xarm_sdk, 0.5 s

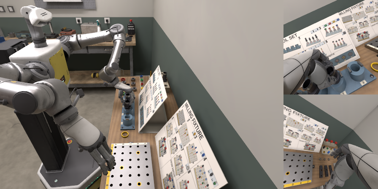R 413 -618 294, 0 0 -100, 81 -59 0, 104, tips 9 -10 133, 25 112 135, 7 113 135, -11 113 131. L 514 -88 104, 6 -21 -97, -100 5 -8, 22, tips 15 -32 134, 25 -69 136, 6 -70 135, -11 -65 132. Base. Camera 524 -953 735, 8 83 -55, 100 -10 0
right.set_servo_cartesian([413.0, -618.0, 293.8, -179.9, 0.0, 53.8])
right.set_gripper_position(850)
right.move_thumb(8.8, -10.0, 133.1)
right.move_index(24.9, 112.3, 134.9)
right.move_middle(6.5, 112.7, 135.3)
right.move_ring(-11.4, 113.1, 131.3)
left.set_servo_cartesian([514.2, -88.5, 104.4, -175.5, -12.1, -94.0])
left.set_gripper_position(179)
left.move_thumb(15.5, -31.6, 134.0)
left.move_index(25.0, -69.3, 135.7)
left.move_middle(6.3, -70.1, 135.0)
left.move_ring(-11.0, -64.6, 131.6)
base.move(0.0, 0.0, 0.0)

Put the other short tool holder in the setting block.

right.set_servo_cartesian([412.6, -618.1, 293.9, -179.9, 0.0, 53.8])
left.set_servo_cartesian([514.0, -88.1, 100.6, -175.3, -12.1, -93.8])
left.set_gripper_position(57)
left.move_thumb(15.0, -45.2, 130.0)
left.move_index(24.0, -59.8, 132.7)
left.move_middle(6.3, -65.6, 134.0)
base.move(0.1, 0.1, 0.0)
